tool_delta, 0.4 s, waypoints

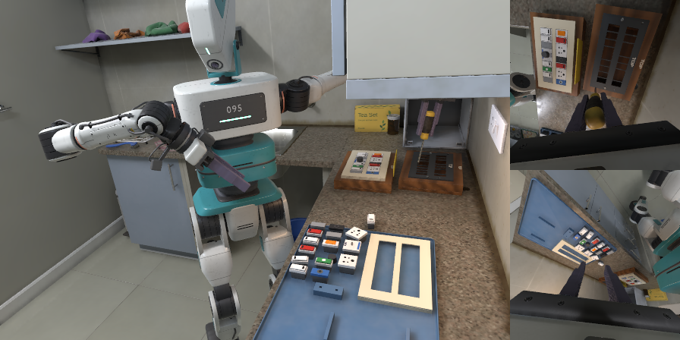R -76 382 827, 64 75 18, -27 0 96, 46. L 562 456 1253, -17 98 -4, 98 17 -11, 29. Base. Camera 666, -4 39 92, 99 11 0

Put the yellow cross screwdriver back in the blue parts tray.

R500500500500500500500 L363437517514494491471 B500500500
